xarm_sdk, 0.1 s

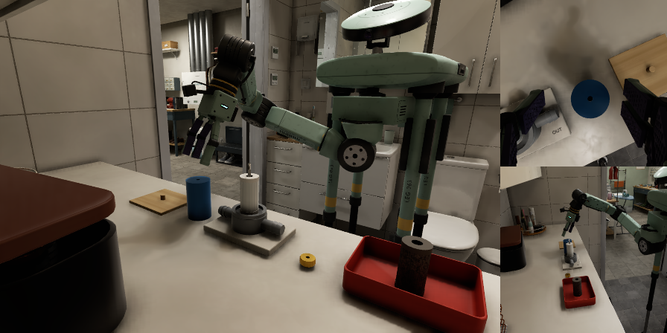R 729 -156 156, 39 -11 -91, -28 -96 0, 85. Base. Camera 1092 362 297, -69 -67 -26, -70 72 0
arm.set_servo_cartesian([728.6, -156.3, 155.8, -179.8, -24.0, -16.6])
arm.set_gripper_position(600)
base.move(0.0, 0.0, 0.0)

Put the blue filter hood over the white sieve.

arm.set_servo_cartesian([729.9, -166.5, 143.9, -179.8, -24.1, -18.4])
base.move(-0.1, 0.1, 0.0)
